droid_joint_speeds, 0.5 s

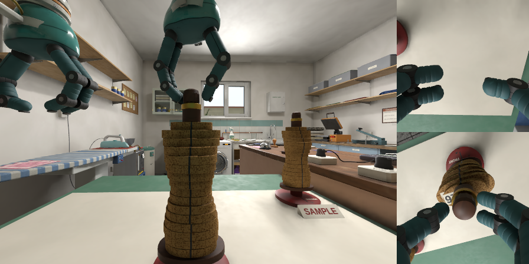R joints 141 45 -87 95 123 -89 5, 416 3 297, 0 -2 -100, 28 96 -2, 30, tips 0 -24 146, 12 23 147, -12 23 147. L joints 132 83 -88 117 117 -93 -30, 409 230 263, -1 1 -100, 0 100 1, 38, tips 0 28 129, 12 -27 131, -12 -27 131. Torso joints 427. Base. Head -1 0. Camera 192 -2 234, 100 -2 0, -2 -100 0

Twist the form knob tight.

[0.00, 0.01, 0.00, 0.02, 0.01, 0.01, 0.03, 0.87, 0.000, 0.014, 0.000, 0.000, -0.011, 0.000, 0.000, -0.009, 0.000, 0.00, 0.00, 0.00, 0.00, 0.00, 0.00, 0.00, 0.70, 0.000, 0.000, 0.000, 0.000, 0.000, 0.000, 0.000, 0.000, 0.000, 0.000, 0.000, 0.000, 0.000, 0.00, 0.00]
